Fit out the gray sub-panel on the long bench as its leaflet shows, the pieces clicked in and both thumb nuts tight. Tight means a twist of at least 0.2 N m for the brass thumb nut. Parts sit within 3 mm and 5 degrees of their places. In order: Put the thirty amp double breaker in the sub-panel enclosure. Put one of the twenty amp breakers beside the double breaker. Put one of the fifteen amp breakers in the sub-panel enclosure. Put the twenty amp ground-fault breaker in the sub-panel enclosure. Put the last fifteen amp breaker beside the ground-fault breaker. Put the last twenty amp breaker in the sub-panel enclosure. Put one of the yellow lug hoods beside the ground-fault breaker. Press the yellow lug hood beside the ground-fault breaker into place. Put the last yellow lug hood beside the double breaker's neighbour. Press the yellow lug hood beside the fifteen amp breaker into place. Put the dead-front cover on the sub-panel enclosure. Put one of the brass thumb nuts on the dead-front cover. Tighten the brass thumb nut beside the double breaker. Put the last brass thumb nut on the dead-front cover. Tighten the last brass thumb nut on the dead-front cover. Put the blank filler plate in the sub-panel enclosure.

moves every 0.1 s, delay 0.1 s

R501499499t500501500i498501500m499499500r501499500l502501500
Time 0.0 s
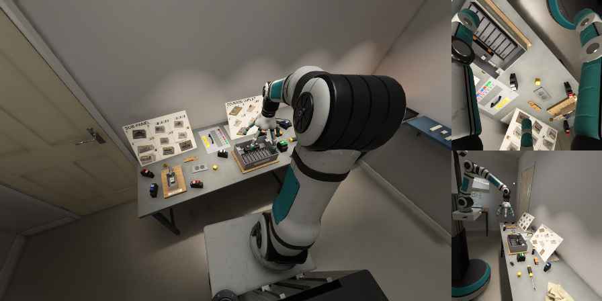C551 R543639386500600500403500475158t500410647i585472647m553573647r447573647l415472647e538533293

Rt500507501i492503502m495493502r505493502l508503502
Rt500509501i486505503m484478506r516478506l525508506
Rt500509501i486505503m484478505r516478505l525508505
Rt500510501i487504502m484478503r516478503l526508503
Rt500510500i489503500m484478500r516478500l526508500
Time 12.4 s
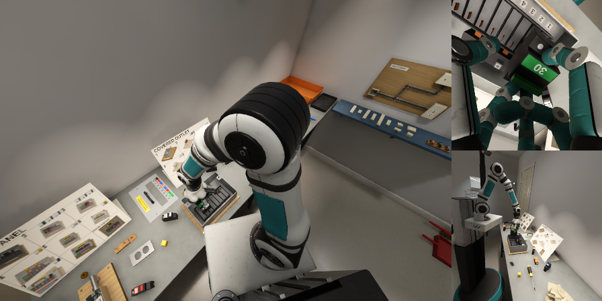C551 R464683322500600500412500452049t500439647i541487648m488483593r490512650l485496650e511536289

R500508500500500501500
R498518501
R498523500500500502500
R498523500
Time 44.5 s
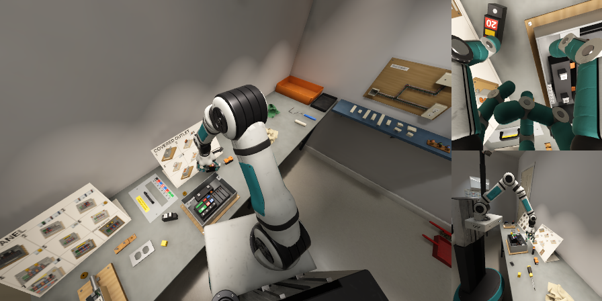C551 R468693378500600500470500405055t500439647i552483646m488483593r486520647l477493647e505554321

R498508537500481500500
R499512529501486500500
R499518516501491500500
R500521504501495500500
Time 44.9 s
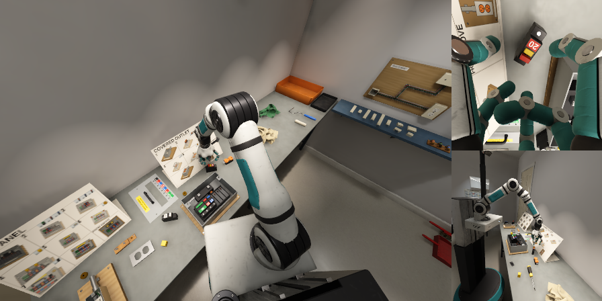C551 R467699391500600500492500400055t500439647i553483646m488483593r486520647l477493647e503563329

R501514499
hold
hold
hold
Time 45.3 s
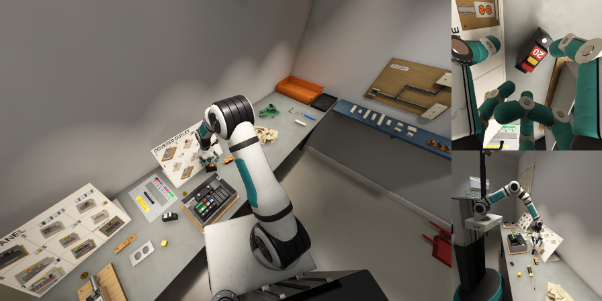C551 R467702391500600500494500400055t500439647i553483646m488483593r486520647l477493647e502565331

hold
R501508499
R501517500
R500521500
R501518500
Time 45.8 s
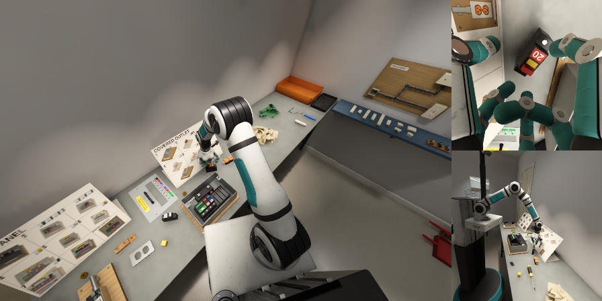C551 R467707392500600500494500400055t500439647i553483646m488483593r486520647l477493647e501568333

R501515499
R501511499
R501506499
hold
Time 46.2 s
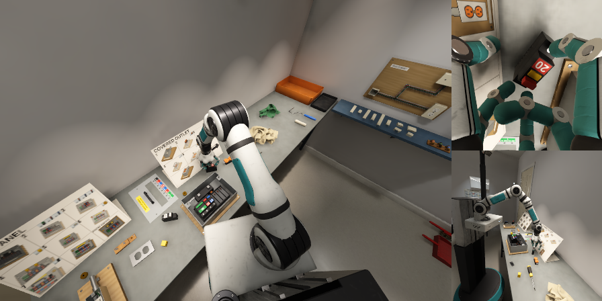C551 R467713391500600500494500400055t500439647i553483646m488483593r486520647l477493647e499572335

hold
hold
Ri492503501r503496500l505501500
hold
Ri492503501r503496500l505501500
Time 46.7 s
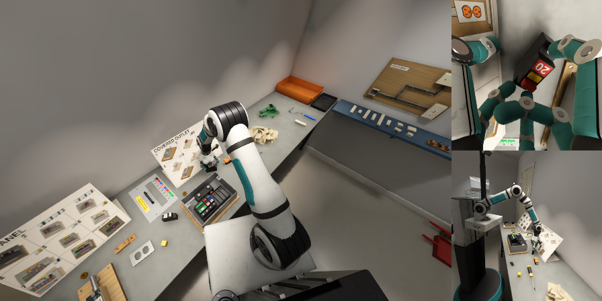C551 R467714391500600500494500400053t500439647i547484647m488483593r488517647l480493647e499572335

Ri492503500r503496500l505502500
Ri491503500r503496500l505502500
Ri491503499r503496500l505502500
Ri490503498r503495500l505502500
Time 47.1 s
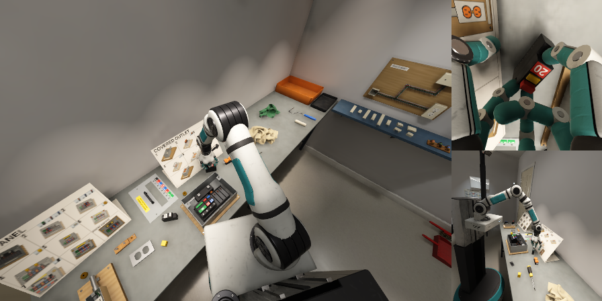C551 R467714391500600500494500400050t500439647i541487648m488483593r490514648l484495648e499572335

Ri489504497l505501500
Ri488504497l506500500
Rr504496499l508500498
Rr505496499
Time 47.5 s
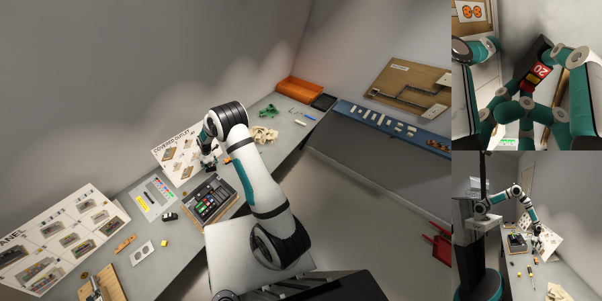C551 R467714391500600500494500400049t500439647i541487648m488483593r490512649l485496650e499572335

Ri488503497
R501497499
R501487499
R501474499499501500500
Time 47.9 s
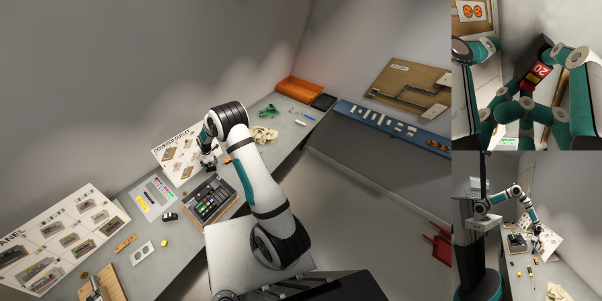C551 R467710391500600500493500400049t500439647i541486648m488483593r490512650l485496650e500570334

R502462499500505500500
R502454498500511500500
R503448492500517500500
R505448482500523500500
